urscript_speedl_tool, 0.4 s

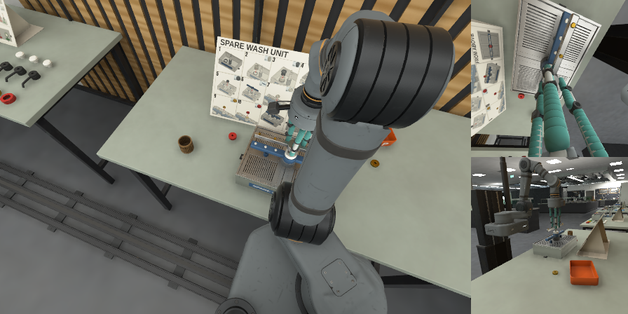R 180 580 371, 0 100 0, 63 0 -78, 38. Base. Camera 1579, 0 87 49, 100 0 0

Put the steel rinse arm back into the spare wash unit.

speedl(in_tool([0.001, 0.004, 0.004, 0.00, 0.00, 0.00]), a=5)
rq_move(254)
set_base([0.000, 0.000, 0.000])
